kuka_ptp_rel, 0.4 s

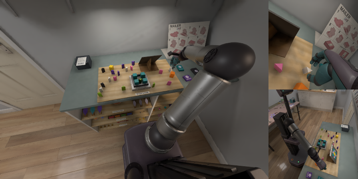R joints 56 31 25 88 -1 27 -19, 557 -312 894, 0 0 -100, 95 -30 0, 31, tips 15 23 125, 24 70 126, 6 70 125, -10 40 66, -21 39 59. Torso joints 542. Base. Head -12 54. Camera 13 137 1418, 57 -12 -81, -20 -98 0

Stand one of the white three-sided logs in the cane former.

PTP_REL {A1 -0.11, A2 -0.01, A3 -0.07, A4 0.08, A5 -0.01, A6 -0.09, A7 0.07}
GRIP(31.4)
